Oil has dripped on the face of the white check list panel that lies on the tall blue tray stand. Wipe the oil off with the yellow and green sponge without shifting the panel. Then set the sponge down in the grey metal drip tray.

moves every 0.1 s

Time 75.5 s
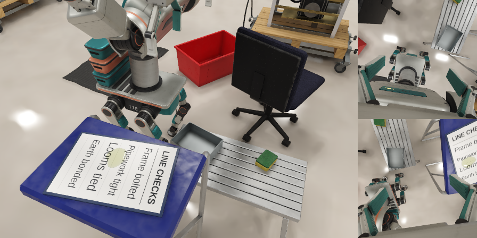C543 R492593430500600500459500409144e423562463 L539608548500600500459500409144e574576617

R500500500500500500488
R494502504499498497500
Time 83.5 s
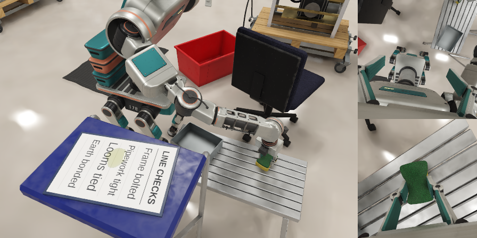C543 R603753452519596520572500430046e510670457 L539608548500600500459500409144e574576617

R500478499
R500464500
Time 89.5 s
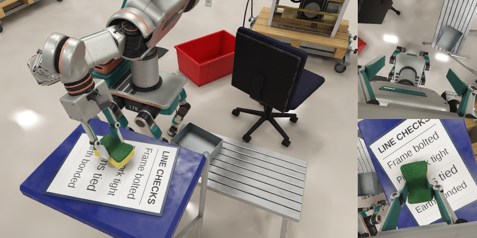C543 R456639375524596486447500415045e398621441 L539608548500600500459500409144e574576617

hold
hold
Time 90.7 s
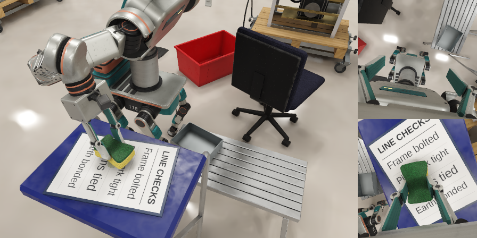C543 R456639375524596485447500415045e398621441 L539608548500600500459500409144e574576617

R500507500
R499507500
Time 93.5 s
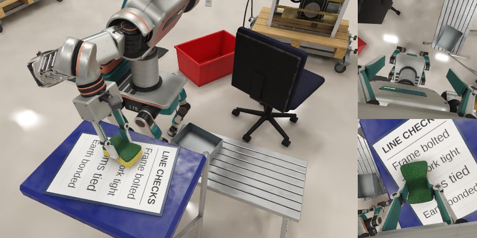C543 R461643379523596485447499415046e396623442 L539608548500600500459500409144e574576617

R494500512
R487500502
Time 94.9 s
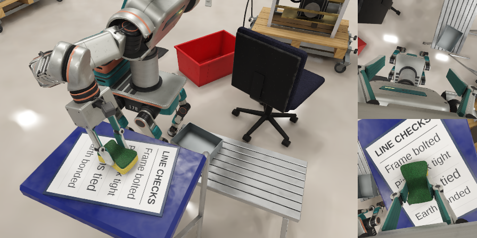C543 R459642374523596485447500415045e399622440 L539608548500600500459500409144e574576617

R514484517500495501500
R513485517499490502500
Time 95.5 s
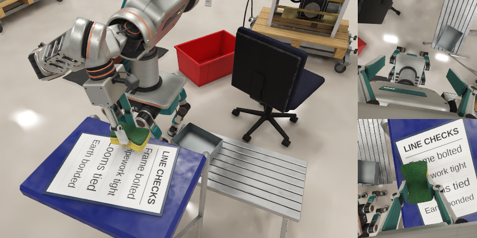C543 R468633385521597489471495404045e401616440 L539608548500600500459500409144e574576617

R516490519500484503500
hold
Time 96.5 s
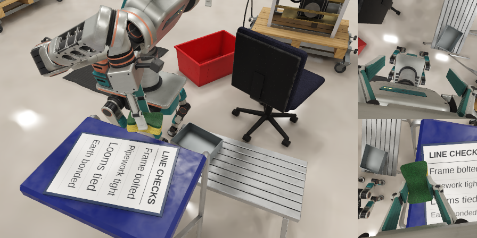C543 R477631395519598494494495400045e405611439 L539608548500600500459500409144e574576617

R543509547505471503500
R544515548505469502500e524505486
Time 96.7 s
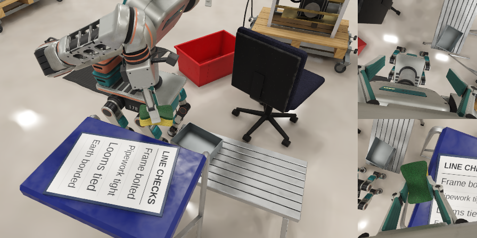C543 R484632402517599499510498401045e408610437 L539608548500600500459500409144e574576617

R542521547505469501500e523510486
R540528545505469500500e522511487
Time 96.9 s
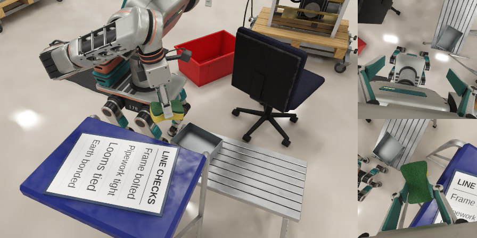C543 R493637413515599506533501406045e413611434 L539608548500600500459500409144e574576617

R537535543504469500500e521512488
R534541542504469500500
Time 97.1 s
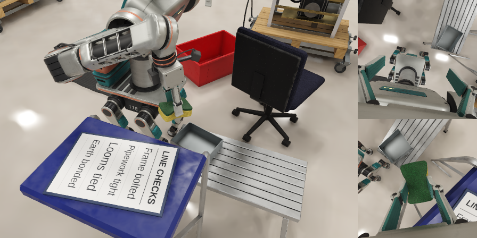C543 R499643420512599511550504414045e416613432 L539608548500600500459500409144e574576617

R531547540504470499500
R529551538505471498500
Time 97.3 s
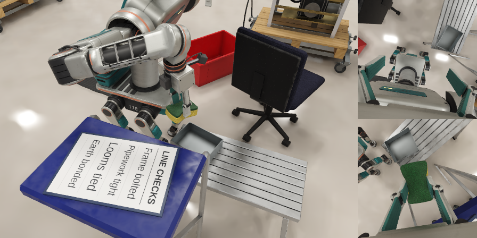C543 R503649425510599514561505421045e419614431 L539608548500600500459500409144e574576617

R526555537505471498500
R523557537505471498500
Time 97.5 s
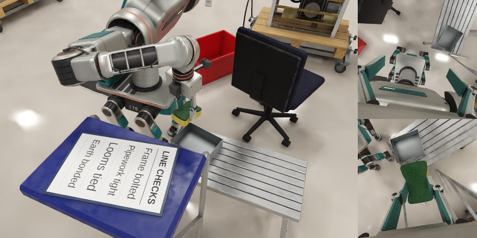C543 R509661433506598519577507437045e422614430 L539608548500600500459500409144e574576617

R520558537504471497500
R517560536504471497500
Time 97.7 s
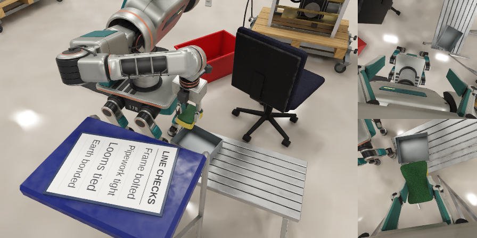C543 R511668438504598522585508448045e425613429 L539608548500600500459500409144e574576617

R515561535504471497500
R513562535504471497500
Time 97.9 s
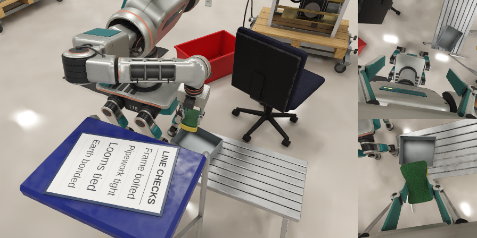C543 R515681446500597525594508468045e429611428 L539608548500600500459500409144e574576617

R512562535504471496500
R511563535504472496500e537500494
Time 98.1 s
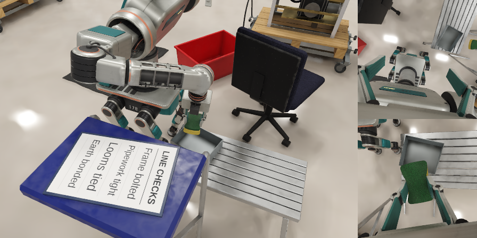C543 R517692452497596527599508485045e435609428 L539608548500600500459500409144e574576617

R510563535503472496500e544501495
R510564535502472496500e549504495
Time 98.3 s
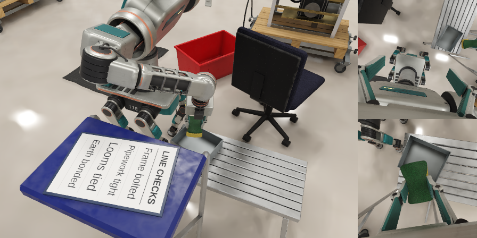C543 R518703458493596528600506502045e443609427 L539608548500600500459500409144e574576617

R510564536502472496500e553508498
R510563535501473495500
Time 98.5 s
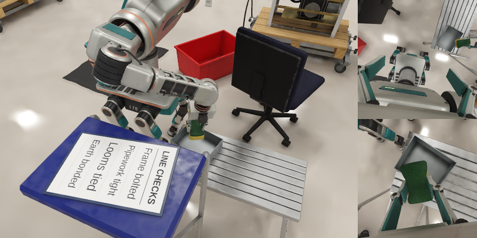C543 R520711463491596527599505514045e453610426 L539608548500600500459500409144e574576617

R508558532501475495500
R507551528500478496500
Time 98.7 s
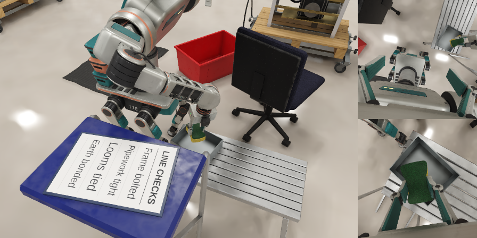C543 R521722469489596526595503530045e463612427 L539608548500600500459500409144e574576617

R506540521500483497500
R505530515500487497500
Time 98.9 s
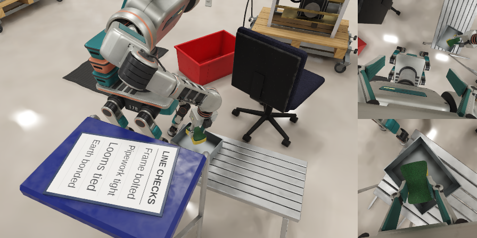C543 R522731473487596525590502543045e471614428 L539608548500600500459500409144e574576617

R503517509
hold
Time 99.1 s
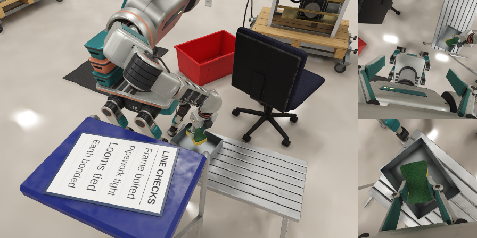C543 R523733475487596524589500546045e475616428 L539608548500600500459500409144e574576617

hold
hold
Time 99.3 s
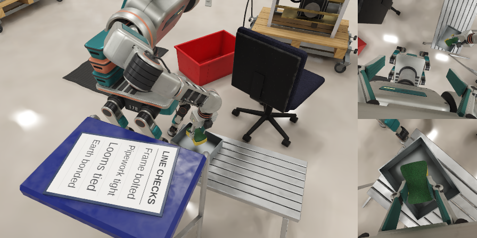C543 R523734475487596524589500547045e475616428 L539608548500600500459500409144e574576617

R500500500500500500500
R500500500
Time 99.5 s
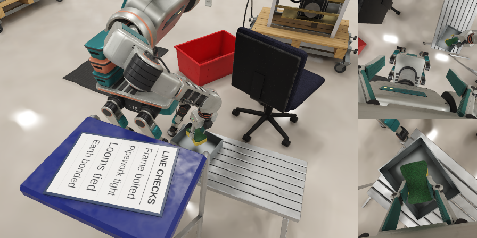C543 R523734475487596524589500547045e475616428 L539608548500600500459500409144e574576617

R500506501
R502518504
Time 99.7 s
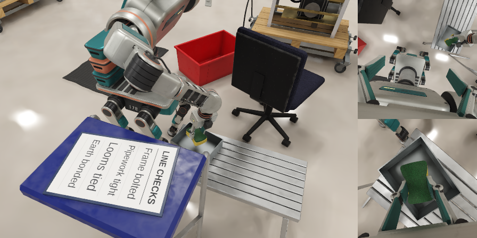C543 R523735475487596524588500547045e475616428 L539608548500600500459500409144e574576617

R502530505
R502538503
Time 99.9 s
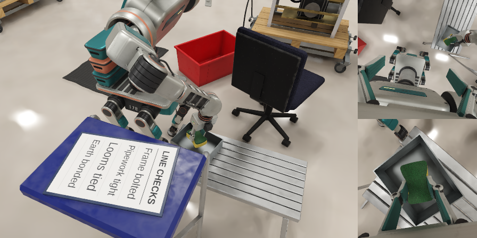C543 R523740476487596524588500547045e478619429 L539608548500600500459500409144e574576617

R500537501e514524502
R500531500e509522501
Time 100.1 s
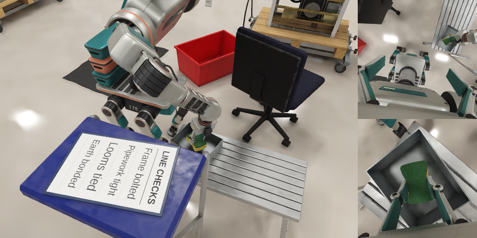C543 R523747476487596524588500547045e481623429 L539608548500600500459500409144e574576617

R500523500e507516501
R500516500e505510501
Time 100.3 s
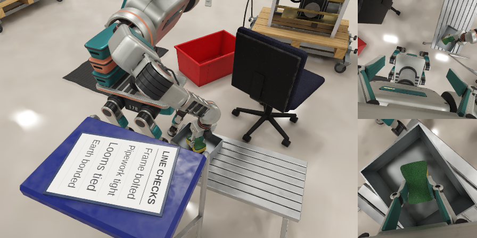C543 R523751476487596524588500547045e483626429 L539608548500600500459500409144e574576617

R500510500
R500504500
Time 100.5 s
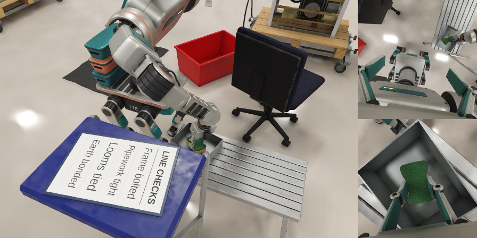C543 R524752476487596524589500546046e483627430 L539608548500600500459500409144e574576617

hold
hold
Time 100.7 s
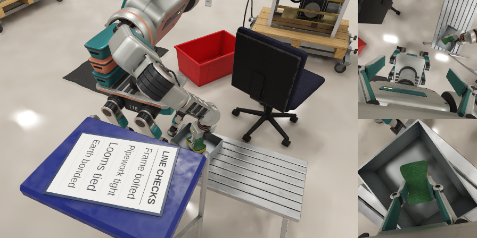C543 R523752476487596524589500546046e483628430 L539608548500600500459500409144e574576617

hold
hold
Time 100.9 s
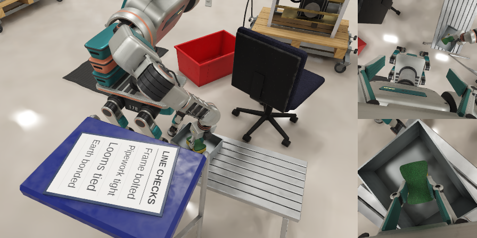C543 R524752476487596524589500547046e484628430 L539608548500600500459500409144e574576617

R500500500500500500530
hold
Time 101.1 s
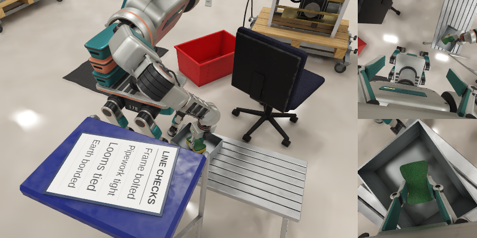C543 R523752476487596524589500547046e483628430 L539608548500600500459500409144e574576617

hold
hold
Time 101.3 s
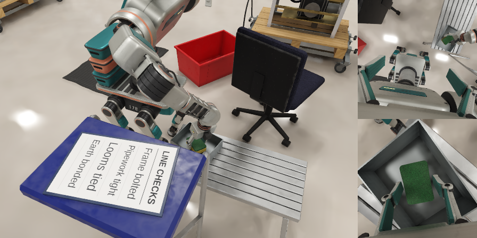C543 R523753476487596524589500546076e484628430 L539608548500600500459500409144e574576617

R500498500
R500488500
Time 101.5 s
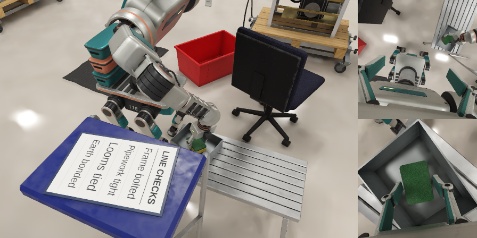C543 R523752476487596524589500547076e483628430 L539608548500600500459500409144e574576617

R500476500
R500458500
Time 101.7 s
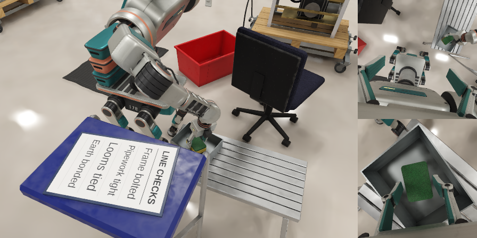C543 R524747476487596524589500546076e482625429 L539608548500600500459500409144e574576617

R500445500500500500512
R500437500e472465497
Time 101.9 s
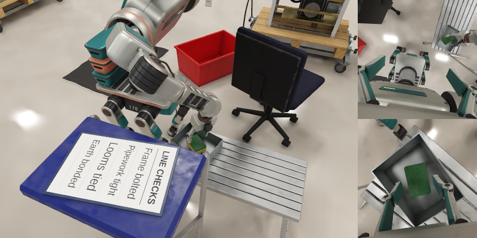C543 R524737476488596524589499546076e478620429 L539608548500600500459500409144e574576617

R500437500500500501524e474468499
R499445501e477473500
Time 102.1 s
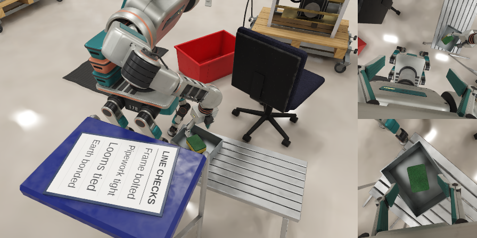C543 R524726476488596524589499546100e473614428 L539608548500600500459500409144e574576617

R499457501e483479501
R499474501e491490501
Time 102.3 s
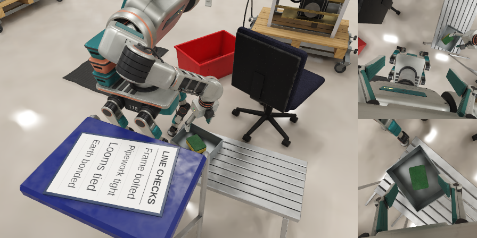C543 R523719476488596524589500546100e470610428 L539608548500600500459500409144e574576617

R500488500e495494500
hold
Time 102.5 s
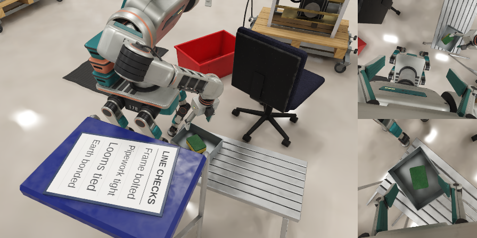C543 R523717476487596524589500546100e469609429 L539608548500600500459500409144e574576617

hold
hold
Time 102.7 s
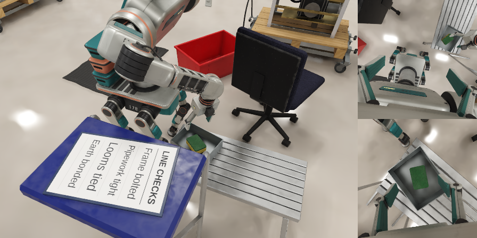C543 R523718476487596524589500546100e469608429 L539608548500600500459500409144e574576617

hold
hold
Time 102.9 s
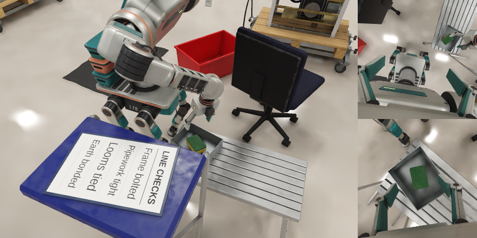C543 R523717476487596524589500546100e469608429 L539608548500600500459500409144e574576617

hold
hold
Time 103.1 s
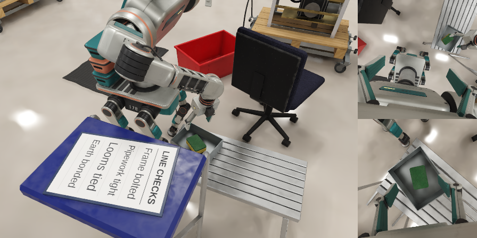C543 R523717476487596524589500546100e469608429 L539608548500600500459500409144e574576617

hold
hold
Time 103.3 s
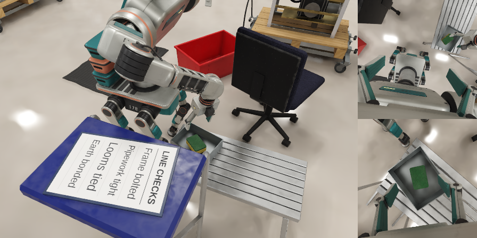C543 R523717476487596524589500546100e469608429 L539608548500600500459500409144e574576617

hold
hold
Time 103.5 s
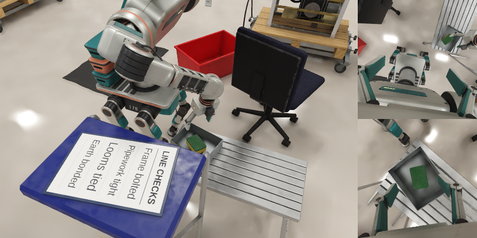C543 R523717476487596524589500546100e469608429 L539608548500600500459500409144e574576617

hold
hold
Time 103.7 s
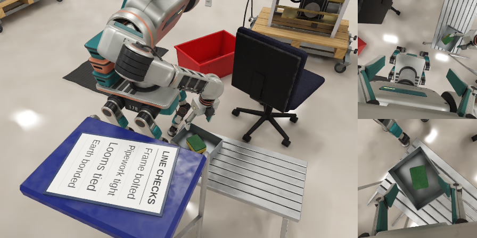C543 R523717476487596524589500546100e469608429 L539608548500600500459500409144e574576617

hold
hold
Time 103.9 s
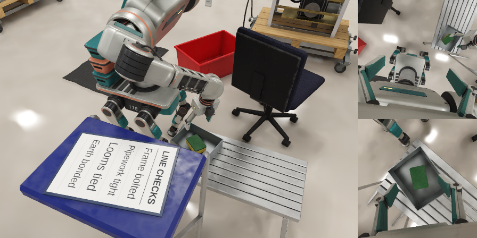C543 R523717476487596524589500546100e469608429 L539608548500600500459500409144e574576617

done
